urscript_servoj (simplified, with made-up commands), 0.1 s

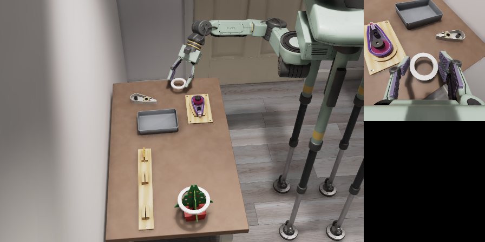R joints 91 75 -81 118 -71 65 -49, 679 -73 853, 37 65 -66, 92 -38 14, 66. Torso joints 599. Base. Camera 565 1381 2108, 5 -69 -72, -100 -6 -2
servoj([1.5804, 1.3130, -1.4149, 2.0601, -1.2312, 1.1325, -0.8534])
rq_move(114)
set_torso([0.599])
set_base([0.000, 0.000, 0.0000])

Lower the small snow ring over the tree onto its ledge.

servoj([1.5397, 1.3726, -1.3484, 2.1198, -1.1958, 1.1274, -0.7513])
rq_move(122)
set_base([0.000, 0.000, 0.0001])
